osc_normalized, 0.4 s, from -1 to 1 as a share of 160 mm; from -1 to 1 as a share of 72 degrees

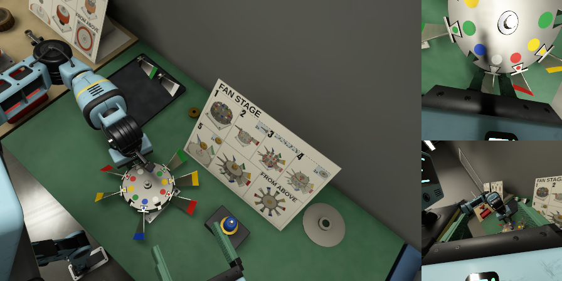R 417 -197 1266, 6 100 -7, 95 -8 -31, 110. L 412 129 925, 0 0 -100, -100 -2 0, 31. Base. Camera 369 -263 1828, 29 35 -89, 86 -50 9

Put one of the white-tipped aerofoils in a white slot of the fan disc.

[0.000, 0.000, 0.000, 0.000, 0.000, 0.000, -1.00, 0.000, -0.001, -0.004, 0.005, 0.003, 0.000, 0.16, 0.000, 0.000, 0.000]
